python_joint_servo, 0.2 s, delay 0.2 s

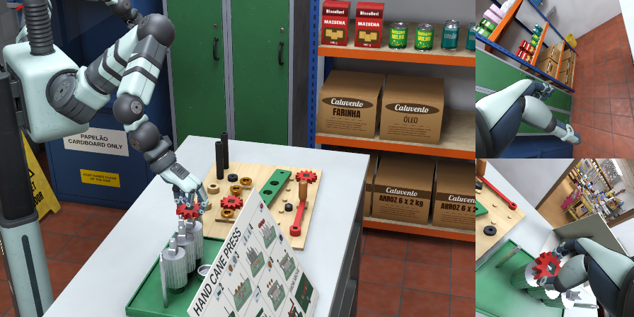R joints 137 25 -96 125 -62 12 -15, 201 -592 170, 3 1 -100, 57 -82 1, 40, tips 13 12 105, 19 63 105, 5 65 105, -8 36 47. L joints 151 54 44 119 60 0 -31, 489 275 246, 0 0 -100, -100 0 0, 81, tips 13 10 103, 18 -89 104, 3 -89 105, -11 -90 102. Torso joints 786. Base. Camera -357 -1832 1013, 43 77 -47, 87 -50 -3
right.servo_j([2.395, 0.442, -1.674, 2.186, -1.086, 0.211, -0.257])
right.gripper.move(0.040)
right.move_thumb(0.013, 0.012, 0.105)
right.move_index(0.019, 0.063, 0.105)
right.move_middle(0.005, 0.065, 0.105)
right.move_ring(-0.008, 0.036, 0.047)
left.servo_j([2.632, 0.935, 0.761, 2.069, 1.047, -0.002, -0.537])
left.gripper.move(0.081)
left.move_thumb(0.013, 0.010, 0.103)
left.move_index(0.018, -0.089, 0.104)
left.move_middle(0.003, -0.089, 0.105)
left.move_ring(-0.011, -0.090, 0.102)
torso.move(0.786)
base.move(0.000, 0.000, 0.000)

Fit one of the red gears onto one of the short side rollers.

right.servo_j([2.345, 0.517, -1.589, 2.183, -1.069, 0.312, -0.283])
right.gripper.move(0.025)
right.move_thumb(0.015, 0.038, 0.098)
right.move_index(0.018, 0.050, 0.102)
right.move_middle(0.005, 0.052, 0.101)
right.move_ring(-0.008, 0.035, 0.048)
left.servo_j([2.631, 0.937, 0.760, 2.069, 1.045, 0.001, -0.538])
torso.move(0.787)
